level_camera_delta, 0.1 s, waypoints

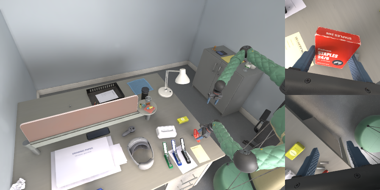R 732 1123 1169, -1 100 0, 100 1 -9, 62. L 584 1277 904, -43 90 12, 27 0 96, 70. Base. Camera 1345, 5 68 74, 100 -7 0

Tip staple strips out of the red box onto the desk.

R500500500 L535490490517500558495 B500500500
